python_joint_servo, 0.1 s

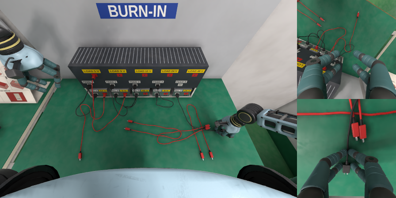R joints 75 87 -116 111 72 -52 28, 325 -410 17, 1 0 -100, 100 5 1, 0, tips 18 -5 133, 19 11 133, -19 17 132, -19 -17 131. L joints 109 81 -88 116 102 -107 -28, 388 350 348, 0 0 -100, -42 91 0, 29, tips 19 23 131, 19 -23 131, -19 -22 131, -19 23 131. Torso joints 764. Base. Head 0 57. Camera 122 1 651, 55 0 -84, 0 -100 0
right.servo_j([1.314, 1.516, -2.033, 1.938, 1.250, -0.906, 0.483])
right.gripper.move(0.000)
right.move_thumb(0.018, -0.005, 0.133)
right.move_index(0.019, 0.011, 0.133)
right.move_middle(-0.019, 0.017, 0.132)
right.move_ring(-0.019, -0.017, 0.131)
left.servo_j([1.898, 1.406, -1.544, 2.019, 1.780, -1.861, -0.492])
left.gripper.move(0.029)
left.move_thumb(0.019, 0.023, 0.131)
left.move_index(0.019, -0.023, 0.131)
left.move_middle(-0.019, -0.022, 0.131)
left.move_ring(-0.019, 0.023, 0.131)
torso.move(0.764)
base.move(0.000, 0.000, 0.000)
head.move(-0.001, 0.988)

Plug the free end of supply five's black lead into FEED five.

right.servo_j([1.311, 1.509, -2.036, 1.932, 1.248, -0.906, 0.485])
right.move_thumb(0.018, 0.022, 0.113)
right.move_index(0.019, -0.029, 0.102)
right.move_middle(-0.019, -0.021, 0.106)
right.move_ring(-0.019, 0.022, 0.105)
left.servo_j([1.899, 1.404, -1.544, 2.018, 1.780, -1.862, -0.491])
